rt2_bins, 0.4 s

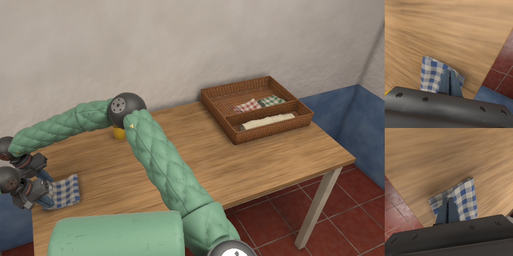R 824 96 39, -13 -44 -89, -15 -88 45, 2. L 702 114 38, 3 -45 -89, 9 89 -45, 3. Base. Camera -188 37 1019, 67 -40 -63, -48 -87 4

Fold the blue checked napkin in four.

0 128 128 127 128 128 128 250 128 128 127 128 128 128 254 128 128 128
